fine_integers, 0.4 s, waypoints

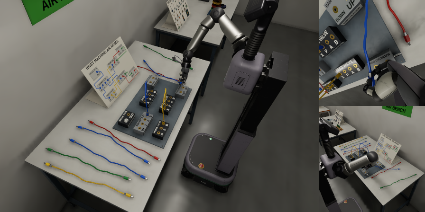R 390 28 119, -13 97 -19, -4 -20 -98, 1, tips 16 29 89, 15 48 92, 6 38 52, -9 37 47. Base. Camera 117 1070 1118, 24 -61 -76, -91 -41 4
39011,2754,11862,-17644,-549,1452,138,1586,2933,8923,1537,4825,9153,561,3835,5215,-910,3684,4679,0,0,0

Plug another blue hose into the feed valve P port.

39305,5487,11389,-18329,-3866,-2963,0,1820,5332,7258,2143,2491,7050,562,3859,5211,-910,3682,4686,6,5,0
